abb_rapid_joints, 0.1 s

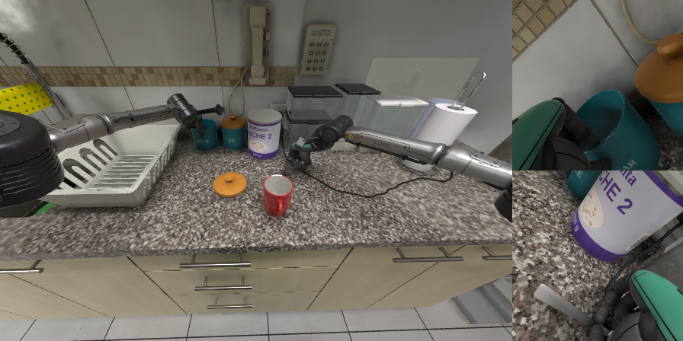R joints 94 44 -94 82 -103 48 -163, 640 -168 915, 0 -1 -100, 90 43 0, 0, tips 18 36 106, 19 53 107, 7 45 63, -10 43 56, -22 42 51. L joints 104 23 -110 52 60 -42 62, 788 205 983, 30 5 -95, -94 -18 -30, 0, tips 16 -38 124, 17 -51 126, 6 -45 63, -10 -43 56, -22 -42 51. Torso joints 244. Camera 145 -2 1307, 77 -2 -63, -3 -100 0
T_ROB_R: MoveAbsJ [93.9,44.0,-93.6,82.0,-102.6,48.2,-162.5], vmax, fine, tool0;
T_ROB_R: g_MoveTo 0.0;
T_ROB_R: Set_thumb [17.7,35.8,105.9];
T_ROB_R: Set_index [19.4,52.6,106.5];
T_ROB_R: Set_middle [6.7,45.0,62.6];
T_ROB_R: Set_ring [-10.3,42.6,55.8];
T_ROB_R: Set_little [-21.8,41.8,51.1];
T_ROB_L: MoveAbsJ [103.9,23.0,-110.1,51.6,59.7,-42.1,61.6], vmax, fine, tool0;
T_ROB_L: g_MoveTo 0.0;
T_ROB_L: Set_thumb [15.8,-37.9,124.0];
T_ROB_L: Set_index [17.5,-51.5,125.7];
T_ROB_L: Set_middle [6.3,-45.1,62.7];
T_ROB_L: Set_ring [-10.1,-43.5,55.8];
T_ROB_L: Set_little [-21.9,-41.7,50.8];
Set_torso [243.7];

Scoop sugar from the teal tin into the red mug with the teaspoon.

T_ROB_R: MoveAbsJ [94.8,44.2,-93.1,82.4,-101.9,49.5,-162.7], vmax, fine, tool0;
T_ROB_R: Set_thumb [17.9,39.9,103.3];
T_ROB_R: Set_index [19.9,49.6,105.1];
T_ROB_R: Set_ring [-10.6,42.2,56.2];
T_ROB_R: Set_little [-21.0,40.9,51.8];
T_ROB_L: MoveAbsJ [104.0,23.1,-110.2,51.8,59.3,-42.1,62.0], vmax, fine, tool0;
T_ROB_L: Set_thumb [18.0,-50.6,119.7];
T_ROB_L: Set_index [18.6,-41.8,122.4];
T_ROB_L: Set_ring [-10.2,-43.7,55.6];
T_ROB_L: Set_little [-21.2,-40.9,51.4];
